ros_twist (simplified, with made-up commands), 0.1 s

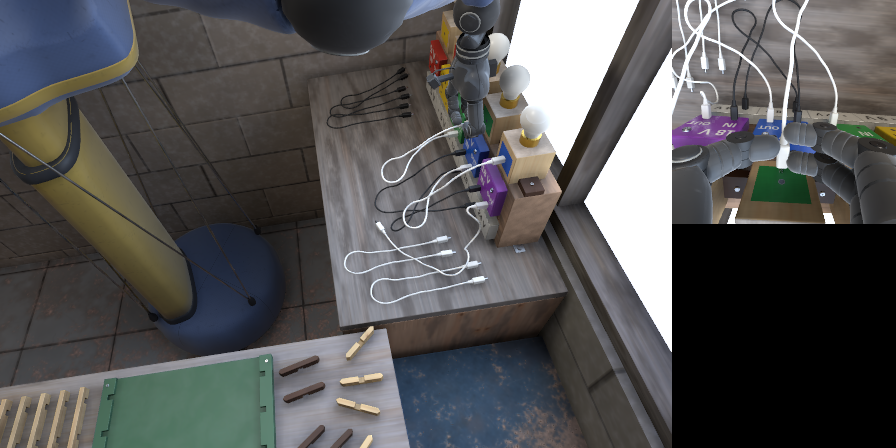R 764 -436 995, 6 -1 -100, 24 97 0, 4, tips 0 -15 158, 15 9 159, -15 14 159. Camera 297 -1047 1683, 14 57 -81, 93 -36 -10

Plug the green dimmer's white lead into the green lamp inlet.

twist: {linear: {x: 0.003, y: 0.002, z: -0.002}, angular: {x: 0.00, y: 0.00, z: 0.00}}
gripper: {position: 0.000}
thumb: {thumb_x: 0.000, thumb_y: 0.000, thumb_z: 0.000}
index: {index_x: 0.000, index_y: 0.000, index_z: 0.000}
middle: {middle_x: 0.000, middle_y: 0.000, middle_z: 0.000}
